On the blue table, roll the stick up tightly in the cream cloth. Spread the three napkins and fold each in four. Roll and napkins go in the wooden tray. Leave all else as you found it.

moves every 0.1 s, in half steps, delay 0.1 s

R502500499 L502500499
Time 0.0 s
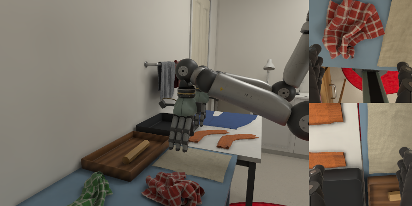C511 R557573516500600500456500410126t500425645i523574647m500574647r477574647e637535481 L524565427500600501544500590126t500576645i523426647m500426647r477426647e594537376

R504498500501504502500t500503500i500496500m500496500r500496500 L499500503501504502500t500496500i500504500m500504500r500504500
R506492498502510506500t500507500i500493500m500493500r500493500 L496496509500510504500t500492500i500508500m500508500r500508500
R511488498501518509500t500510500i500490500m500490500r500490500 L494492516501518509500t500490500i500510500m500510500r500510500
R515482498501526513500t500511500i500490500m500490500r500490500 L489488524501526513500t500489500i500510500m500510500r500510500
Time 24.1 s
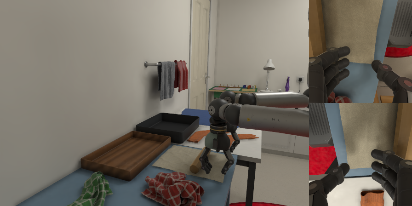C511 R580601488500600500410500544038t500471645i523527646m500527646r477527646e669540474 L556601441500600500590500456038t500529645i523474646m500473647r477473646e613540370

hold
L502500499
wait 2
R502506499 L502506499
R503512501 L503510501
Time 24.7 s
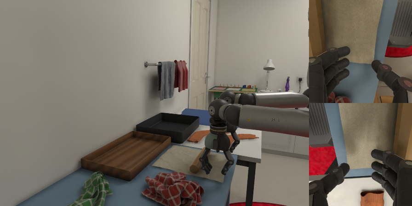C511 R580601488500600500410500544038t500471645i523527646m500527646r477527646e669540473 L556601441500600500590500456038t500529645i523474646m500473647r477473646e613540370

R503516501 L501516502
R502520499 L500520500
R502522499 L500522500
R502520499 L501520502
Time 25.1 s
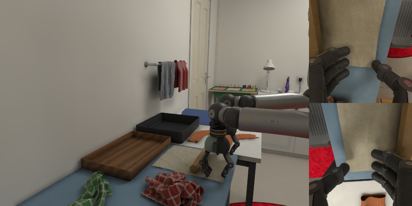C511 R580605488500600500410500544038t500471645i523527646m500527646r477527646e668540472 L556605441500600500590500456038t500529645i523474646m500473647r477473646e612540370

R502518499 L501516502
R500514500 L500514500
R500510500 L500512500
R500506500
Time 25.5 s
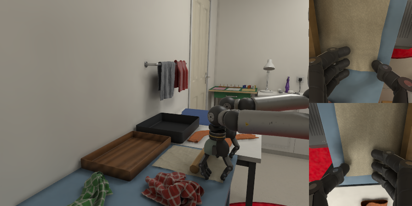C511 R580608488500600500410500544038t500471645i523527646m500527646r477527646e668540472 L556607441499600500590500456038t500529645i523474646m500474646r477473646e611540370

hold
R503504501 Li500498501
L503512498
hold
Rt500501500i500499500m500499500 Lt500498499i500500501m500501500r500501500
R500504500t500504500i500496500m500496500r500496500 L502508499t500494500i500504501m500504501r500504501
R497504502 L500506500t500495500
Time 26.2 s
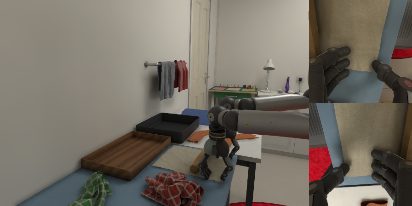C511 R580608488500600500410499544037t500472645i523527646m500527646r477527646e668540472 L556607441500600500590501456037t500529645i523475646m500474646r477473646e611540371

R497504502t500504500i500496500m500496500 L498506501t500495500i500504500m500504500r500505500
R498504501t500504500i500496500m500496500r500496500 L498506501t500495500i500505500m500505500r500506500
R498504501t500504501i500496501m500496501r500497501 L500506500t500495500i500505500m500505500r500506500
R498504501t500504501i500496501r500497501 L500506500t500495500m500505500r500505500
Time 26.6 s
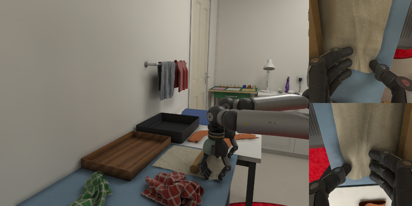C511 R579608489500600500410500544028t500476645i523522646m500522646r477522646e667540472 L555607442499600500590501456026t500523645i523480646m500479646r477479647e610540371

R498504501t500504500i500496500m500496500r500496500 L498506501t500495500i500504500m500505500r500506500
R498506501t500505500i500494500m500495500r500496500 L498506501t500495500i500504500m500505500r500506500
R497506502t500506500i500494500m500495500r500495500 L498506501t500495500i500504500m500505500r500506500
R497506502m500495500 L498506501t500495500i500504500m500505500r500506499
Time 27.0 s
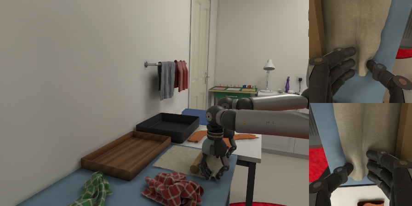C511 R578608489500600500410500544020t500479645i523517647m500517647r477518646e666540472 L554607443499600500590501456016t500518645i523485646m500484647r477485647e609540372

R497506502t500506500i500494500m500495500r500496500 L497506499t500495500i500504500m500505500r500506499
R498506501t500506500i500494500m500495500r500496500 L497506499t500495500i500504500m500505500r500505500
R497506502t500506500i500494500m500495500r500496500 L498506501t500495500i500504500m500505500r500505500
Rt500506500i500494500m500495500r500496501 L498506501t500495500i500504500m500505500r500504500
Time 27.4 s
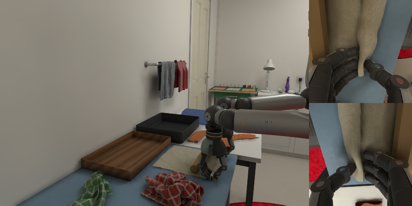C511 R577608490500600500410500544009t500485645i523511647m500512647r477513646e664540472 L553607443500600500590500456007t500514645i523489646m500489647r477491647e609540373

Rt500506500i500494500m500495500r500496501 Lt500495500i500504500m500505500r500505500
R500506500t500506500i500494500m500495500r500495500 L500506500t500495500i500504500m500505500r500505500
Rt500506500i500494500m500494500r500494500 Lt500495500i500504500m500505500r500505500
Rt500507499i500493499m500494499r500494499 Lt500494500i500504501m500506500r500505500
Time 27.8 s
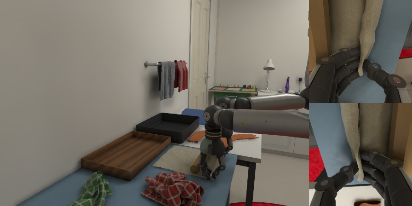C511 R577608490500600500410500544001t500489646i523506647m500508647r477508647e664540472 L552607443500600500590500456001t500511646i523493646m500493647r477496647e609540373

Rt500503499i500495499m500498499r500495500 Lt500498499i500504500m500502499
Rt500504498i500498499m500496498 Li500505500
Rt500514494i500494497m500491496r500495498 Lt500490496i500503498m500507497r500503498
Rt500523488i500489494m500485494r500490495 Lt500480491i500508496m500513495r500508496
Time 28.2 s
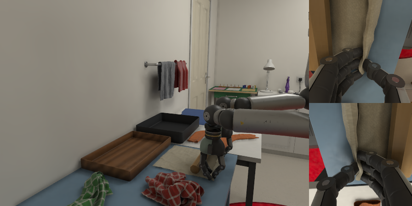C511 R577608490500600500410500544000t500490646i523502647m500508648r477503647e664540472 L552607443500600500590500456001t500511646i523497647m500493647r477500647e609540373

Rt500530482i500485492m500481492r500487493 Lt500471484i500512493m500518492r500513493
Lt500470482i500512493m500519491r500512493
Rr500494496 Lr500508495
hold
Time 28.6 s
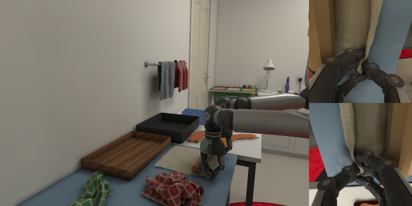C511 R577608490500600500410500544000t500492645i523496644m500509647r477492641e664540472 L552607444500600500590500456000t500508645i523501644m500491647r477512640e609540373

Ri500491495r500500499 Lr500500501
Rr500501501 Lr500499501
Rr500501501
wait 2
Lm500521492
hold
R504500502 L500502496
R500494504 L498494497
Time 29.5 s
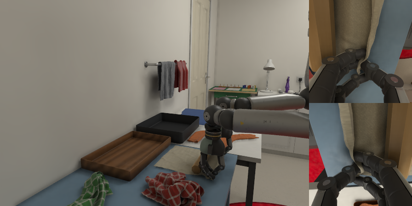C511 R577607490500600500410500544000t500493645i523496644m500510648r477491640e664540472 L552607444499600500590501456000t500506645i523501644m500490648r477512640e609540373

R496486505m500479491 L496486498
R493478507i500489494 L493478500499500498500t500476484m500523490
R489476509500500496500t500523485m500476489r500499500 L489476502
R488476510 L485478502498500497500
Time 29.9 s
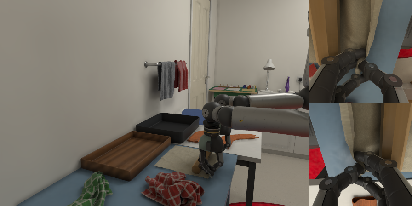C511 R574603491501600500410501544000t500498643i523497645m500512650r477491640e662540474 L551602444500600500590500456000t500504644i523501644m500489649r477512640e609540375

R486480511497498495500 L482480505496500493500
R483482514496498493500 L480480506496500493500e480494527
R481484515496500490500 L477482508497500492500e475492528
R478484514496500490500 L477486508496500490500e472490534
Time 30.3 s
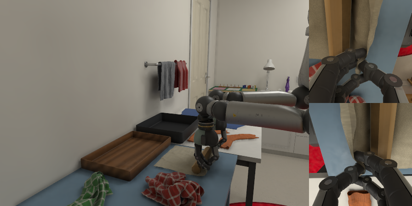C511 R570599493506600497410507544000t500498643i523498645m500512650r477490640e655539475 L546598447506600498590494456000t500504644i523501644m500489649r477512640e605538381

R478488514495500489500 L475490509494500490500
R476490515494500487500 L472492508492500488500
R475494516494500487500 L472494508493500485500
R475498516494500487500 L473496510493500485500
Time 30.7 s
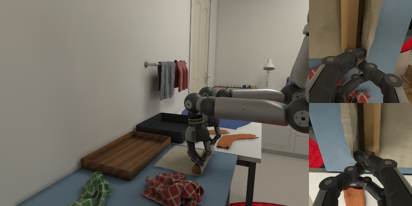C511 R565596495515599493411516543000t500498643i523498645m500512650r477490640e643537478 L541596449515599493589484457000t500504644i523501644m500489649r477512640e598535390

R475500516493500485500 L473498510494500487500
R475500516493500485500 L472500508494500487500
R476500515494500487500 L472502508494500487500
R476502515495500489500 L473502510495500489500
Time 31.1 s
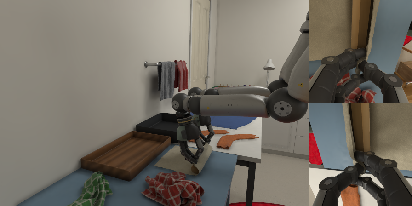C511 R559596498525596488414528543000t500498643i523498645m500512650r477490640e631532480 L535596452525596488586473458000t500504644i523501644m500489649r477512640e588530398

R480504513497500492500 L477502508495500492500
R488504510497498495500 L483502504497500495500
R494502506 L493502500
R500500504500500500500 L499502498499500498500
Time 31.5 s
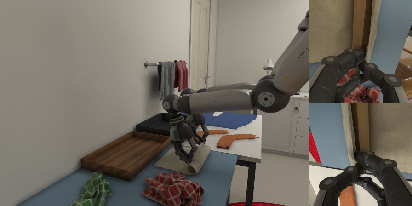C511 R555597500529594485415533541000t500498643i523498645m500512650r477490640e624528482 L531596454529595486585468458000t500504644i523501644m500489649r477512640e582525403

hold
hold
hold
R498502504 L496502498501500502500
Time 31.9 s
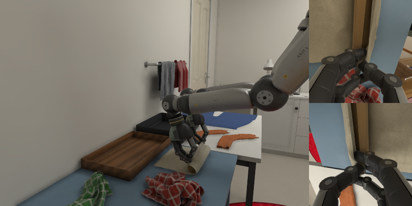C511 R555597500529595485415533542000t500498643i523498645m500512650r477490640e624528482 L531596454529594485585467459000t500504644i523501644m500489649r477512640e582525403

R494502506 L491500501
R489502509501500502500 L485502502501500502500
R486502511502500503500 L482502505502500503500
R483504514503500505500 L482504505502500503500
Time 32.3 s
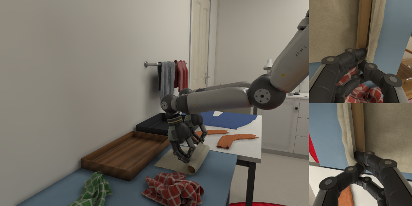C511 R552597501528595486415531542000t500498643i523498645m500512650r477490640e621526483 L528596455528595486585469458000t500504644i523501644m500489649r477512640e579523404

R484508512503500505500 L482508505503500505500
R485510510504500507500 L483510506504500507500
R487512509504500507500 L483512504503500508500
R491512508503500505500 L489512502502500506500
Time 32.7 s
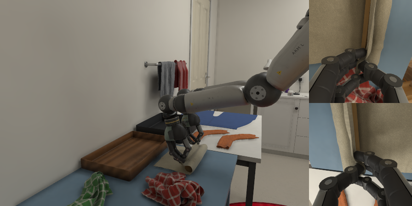C511 R548599503524596488414527543000t500498643i523498645m500512650r477490640e619525483 L524598457524596488587474458000t500504644i523501644m500489649r477512640e577521405

R494510506503500505500 L494510499502500503500
L496506498
R504502502 L500502496501500502500
L501500497
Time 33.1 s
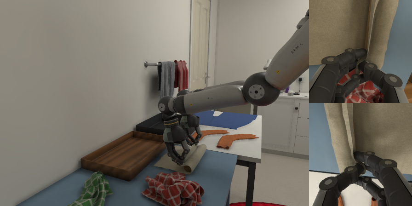C511 R547600504522597489413524543000t500498643i523498645m500512650r477490640e619524483 L524600458522597489587476457000t500504644i523501644m500489649r477512640e577521405

hold
hold
R502502503 L498502497
R498502504501500502500t500516490i500494496m500481491r500505502 L496502498501502502500t500483488i500504497m500518492r500495501
R496502505500500504500t500497498i500511500m500496495r500518505 L494500499502502503500t500501497i500489501m500502496r500479505
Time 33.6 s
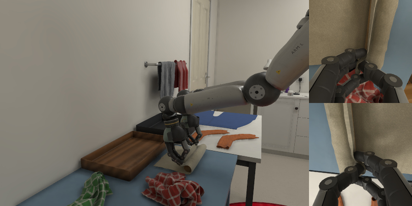C511 R547600504522597490413524543000t500498643i523498645m500512650r477490640e618524484 L523600458522597489587476457000t500504644i523501644m500489649r477512640e577521405

R499500506502500503500t500478502i500526502m500511497r500531506 L494500499502500503500t500520501i500480502m500488498r500466507
R499500503502500503500t500474502i500523501m500514497r500525504 L494502499502500503500t500525501i500474502m500485498r500471505
R497502502502498503500t500472503i500520501m500516499r500518502 L496502500502500503500t500526503i500479502m500482500
R497502502502498503500t500485501i500512500m500509500r500513501 L497500502502500503500t500515501m500490500r500487501
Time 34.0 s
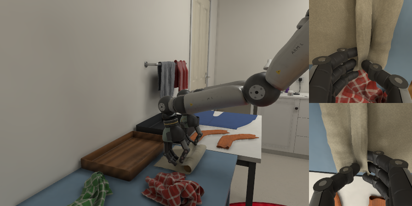C511 R546600505519598491412521543022t500481644i523518646m500521646r477516646e619525484 L522600458519598491587479456022t500520644i523481646m500479646r477483646e577521405

R497500502502500503500t500493500 L497500502t500506500m500496500
R497502499t500499500i500503500 L498502501500500504500t500501500i500498500
R496502500500500504500 L498502501
R497500502 L497502499502500503500
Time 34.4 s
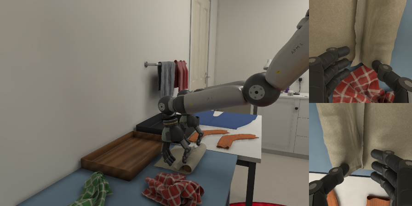C511 R545601506517598492412519543039t500471645i523527646m500527647r477526647e619525484 L521600459516598491588481456039t500529645i523473647m500473646r477474647e577522404

R497502502502500503500 L496500500
R497500502 L497502502502500503500
R497500502502500503500 L497502502
hold
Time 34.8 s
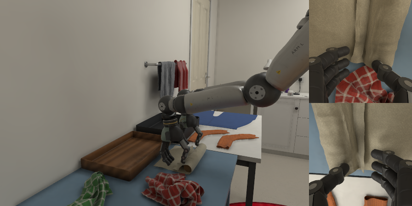C511 R544601506515599493411517543038t500471645i523527646m500527647r477526647e619525484 L519600460514599493588484456039t500529645i523473646m500473646r477473647e577522404

hold
L502500499
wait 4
L503500501
hold
hold
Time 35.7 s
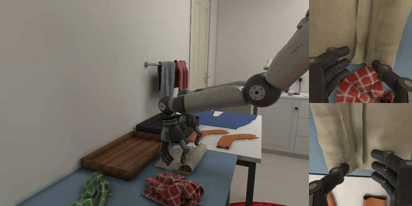C511 R543601507514599493411516543038t500471645i523527646m500527647r477526647e620525484 L519600460514599493588484456039t500529645i523473646m500473646r477473647e577522404

hold
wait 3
Le485496495
hold
hold
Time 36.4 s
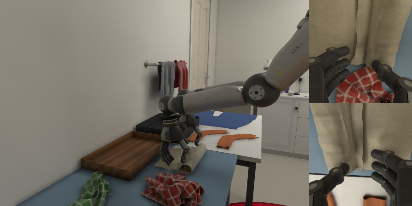C511 R543601507514599493411516543038t500471645i523527646m500527647r477526647e620525484 L519600460514599493588484456039t500529645i523473646m500473646r477473647e575522403

L500500500
hold
R505494492497502507500 L507492503507498503500
R506484484493502514500 L513482506517498504500
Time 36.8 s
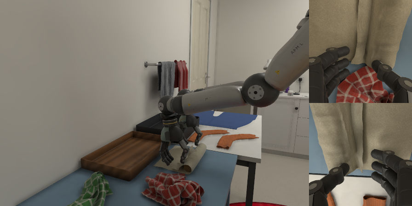C511 R543600506512599492411514544038t500471645i523527646m500527647r477527647e621526483 L519599460514599495589486456039t500529645i523473646m500473646r477473647e577523403

R512482478490502521500 L521482503522498505500
R514486477491502523500 L524488501524498508500
R512496485496502519500 L521498499518500510500e538522481
R506504494501500513500 L511504498510500508500
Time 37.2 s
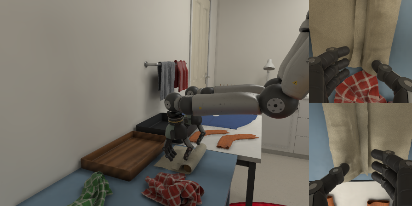C511 R545597502497599487410503544038t500471645i523527646m500527647r477527647e630532475 L524596461508599511590497456039t500529645i523473646m500473646r477473647e588530398

R502508499 L502508499503500505500
R500508500501500502500 L500510500
R505506497 L505506497
R513502494 L513500494
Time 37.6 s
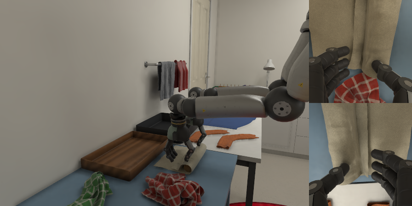C511 R545598502494599487410500544038t500471645i523527646m500527647r477527647e632533474 L524598461506599512590500456038t500529645i523473646m500473646r477473647e589531396

R518498491 L516498492
R518498491 L516498492
R515498493 L515498493
R513502494 L515500493
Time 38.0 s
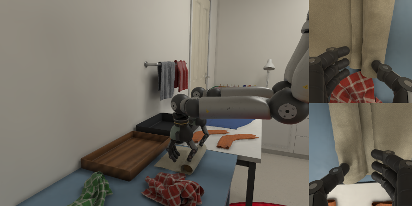C511 R549598500494599488410500544038t500471645i523527646m500527647r477527647e635534472 L527597459506599512590500456038t500529645i523473646m500473646r477473647e592532395

R513502494 L515502493
R515502493 L515504493e502504496
R516502492 L515502493e500502496
R516504492 L513502491
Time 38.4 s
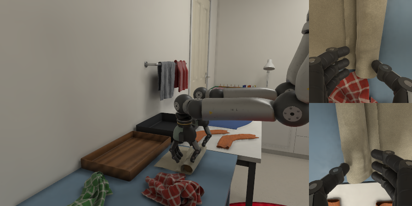C511 R552598499494599488410500544038t500471645i523527646m500527647r477527647e638535471 L530597458506599512590500456038t500529645i523473646m500473646r477473647e594534393

R515502493 L515502493
R515502493 L515502493
R515502493 L515502493
R513502494 L515502493
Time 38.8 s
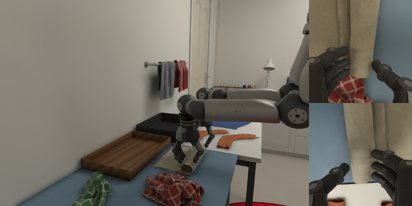C511 R554598497494599488410500544038t500471645i523527646m500527647r477527647e641536470 L533597457506599512590500456038t500529645i523473646m500473646r477473647e597535392

R513502491 L515504493
R513504491 L515506493
R515506493 L515506493
R513506494 L513504494
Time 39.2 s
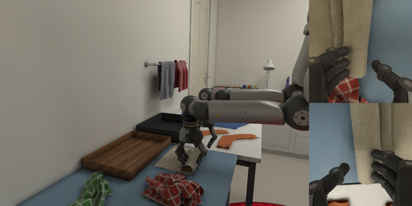C511 R557599496494599488410500544038t500471645i523527646m500527647r477527647e644537469 L536598455506599512590500456038t500529645i523473646m500473646r477473647e600535390

R515506493 L515506493
R515508493 L515506493
R511506495 L510506494
L505504497
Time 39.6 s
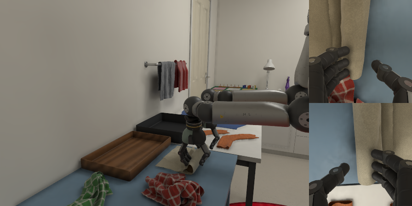C511 R559599495494599488410500544038t500471645i523527646m500527647r477528647e647537468 L538599454506599512590500456038t500529645i523473646m500472646r477473647e602536389

R503504498 Lm500501500
hold
hold
R503500498 L503498498
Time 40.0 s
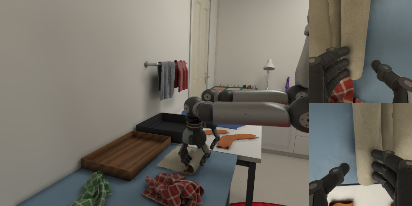C511 R560600495494599488410500544038t500471645i523527646m500527647r477528647e647537468 L538599454506599512590500456038t500529645i523473646m500472646r477473647e602536389

R504494500 L503494498
R506494498 L503494498
R507498496 L506496498
R505502497 L506500498
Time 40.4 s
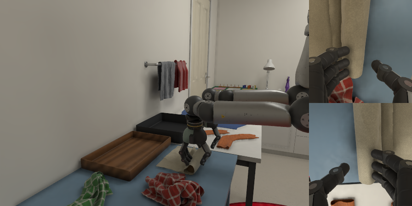C511 R561599494494599488410500544038t500471645i523527646m500527647r477527647e648538467 L539598454506599512590500456038t500529645i523473646m500473646r477473647e603536389

L503504498
R505502497 L505504497
R511500495 L510500494
R515498493 L515498493
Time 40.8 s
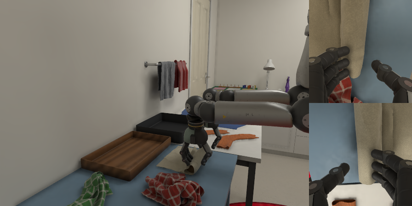C511 R562599494494599488410500544038t500471645i523527646m500527647r477527647e649538467 L540598453506599512590500456038t500529645i523473646m500473646r477473647e604537388

R515498493 L516498492
R515500493 L516500492
R515502493r500499499 L515502493
R515504493 L515504493
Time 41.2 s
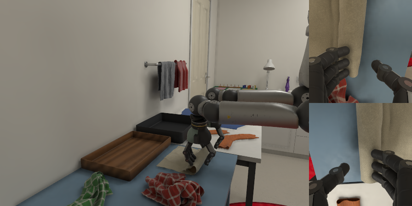C511 R564598492494599488410500544038t500471645i523527646m500527647r477527646e652538466 L543597452506599512590500456038t500529645i523473646m500473646r477473647e607537387

R515506493 L515504493m500500501
R516506495 L513506494
R516508495r500501501 L513506494
R515506493 L513504494
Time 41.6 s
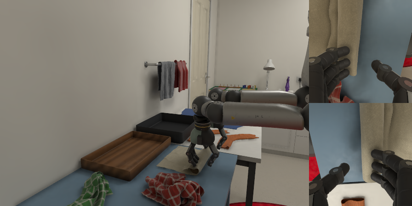C511 R567598491494599488410499544038t500471645i523527646m500527647r477526645e655539465 L546597450506599513590500456037t500529645i523473646m500474647r477473647e610538386

R515506493r500502502 L515504493
R515508493 L515506493m500499500r500500499
R515508493 L515506493
R516510492r500503502 L515506493
